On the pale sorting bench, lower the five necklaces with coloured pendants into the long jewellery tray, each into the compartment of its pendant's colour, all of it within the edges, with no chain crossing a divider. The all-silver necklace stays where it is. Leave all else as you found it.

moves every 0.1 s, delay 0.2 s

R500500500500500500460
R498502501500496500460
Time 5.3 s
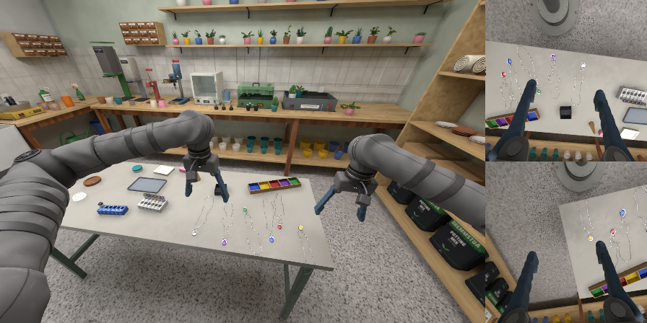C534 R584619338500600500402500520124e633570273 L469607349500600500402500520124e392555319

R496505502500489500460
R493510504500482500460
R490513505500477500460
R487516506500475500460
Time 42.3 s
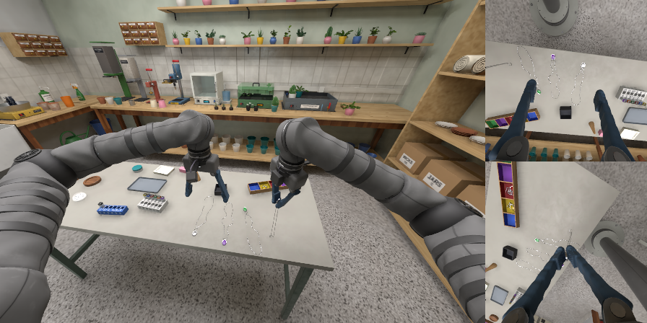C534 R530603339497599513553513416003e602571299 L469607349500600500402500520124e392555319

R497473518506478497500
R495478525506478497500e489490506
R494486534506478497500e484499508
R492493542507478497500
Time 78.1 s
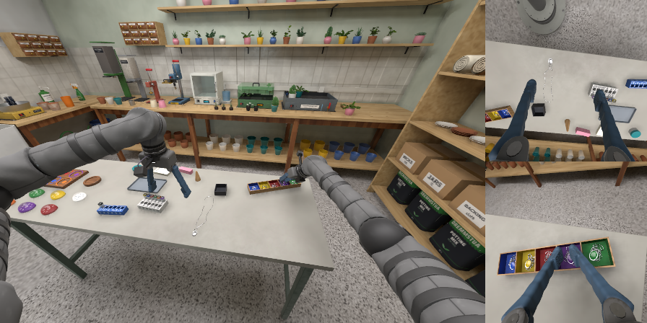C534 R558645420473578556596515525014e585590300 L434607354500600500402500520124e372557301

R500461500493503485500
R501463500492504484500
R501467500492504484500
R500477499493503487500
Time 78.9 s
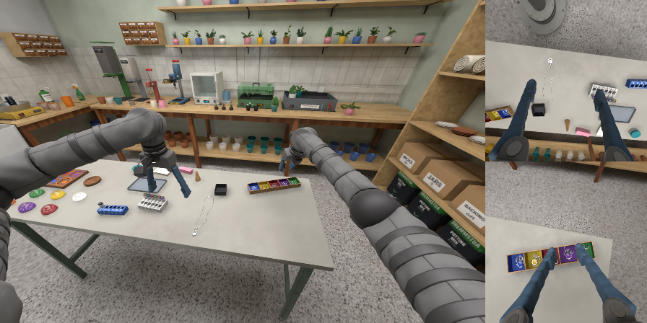C534 R558627419497589546598493519040e575574307 L434607354500600500402500520124e372557301

hold
hold
hold
hold
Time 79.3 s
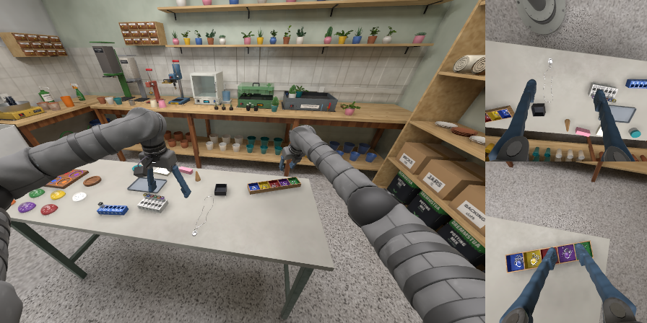C534 R558626419499589546598492518040e574573308 L434607354500600500402500520124e372557301

hold
hold
hold
hold
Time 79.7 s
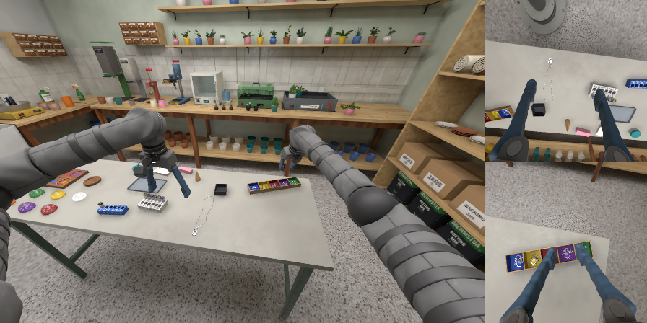C534 R558626419499589546598492518040e574573308 L434607354500600500402500520124e372557301

hold
hold
hold
hold
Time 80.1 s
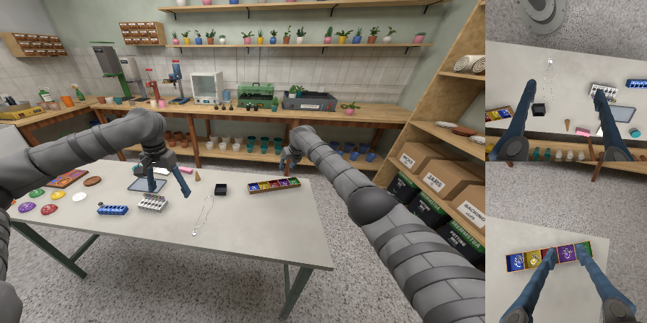C534 R558626419499589546598492518040e574573308 L434607354500600500402500520124e372557301

done
